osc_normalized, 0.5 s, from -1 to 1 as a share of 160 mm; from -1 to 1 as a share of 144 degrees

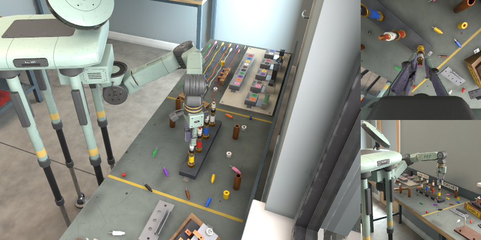R 544 -355 1023, 0 0 -100, 21 -98 0, 18. Base. Camera 444 -1230 1854, 5 76 -64, 100 -6 0

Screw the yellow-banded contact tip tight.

[0.001, 0.006, -0.005, 0.001, 0.000, 0.441, 0.70, 0.000, 0.000, 0.000]
